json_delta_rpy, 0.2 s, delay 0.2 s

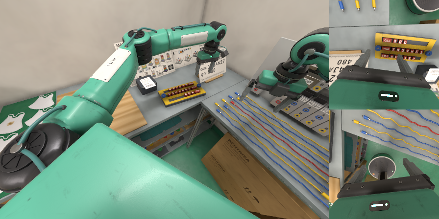R 560 -143 232, 0 0 -100, 0 -100 0, 110. L 761 127 176, -1 0 -100, -74 67 0, 80. Base. Head 29 51. Camera 122 37 555, 55 31 -78, 49 -87 0

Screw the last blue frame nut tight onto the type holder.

{"right": {"position": {"x": 0.3, "y": -0.1, "z": -0.2}}, "left": {"position": {"x": -0.5, "y": -0.5, "z": 0.5}}}
